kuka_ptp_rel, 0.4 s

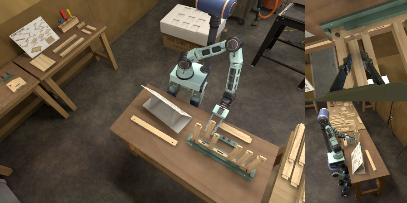R joints -105 51 -33 120 -78 41 160, 379 371 175, 90 -7 -42, 7 100 -1, 33. Torso joints 363. Base. Camera 956 412 1353, -42 -37 -83, -53 84 -11

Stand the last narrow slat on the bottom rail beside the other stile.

PTP_REL {A1 0.99, A2 2.74, A3 -0.83, A4 -0.86, A5 -3.19, A6 -1.75, A7 3.46}
GRIP(0.0)
